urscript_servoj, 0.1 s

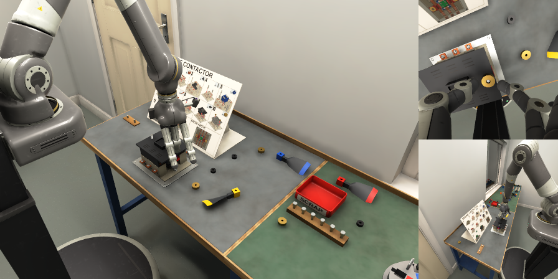R joints -21 40 -43 135 54 34 26, 411 -120 131, 0 0 -100, -33 -94 0, 31, tips 0 -28 176, 30 125 157, 0 26 178, -30 120 161. Torso joints 826. Base. Camera -90 -890 831, 52 60 -60, 75 -66 -1
servoj([-0.3720, 0.6900, -0.7567, 2.3504, 0.9489, 0.5890, 0.4569])
rq_move(203)
set_thumb([0.000, -0.028, 0.176])
set_index([0.030, 0.125, 0.157])
set_middle([0.000, 0.026, 0.178])
set_ring([-0.030, 0.120, 0.161])
set_torso([0.826])
set_base([0.000, 0.000, 0.0000])

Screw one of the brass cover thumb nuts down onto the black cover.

servoj([-0.2812, 0.6405, -0.6605, 2.3458, 0.8470, 0.5312, 0.0830])
rq_move(202)
set_index([0.030, 0.124, 0.158])
set_ring([-0.030, 0.125, 0.157])
set_torso([0.824])
set_base([0.000, 0.000, 0.0001])
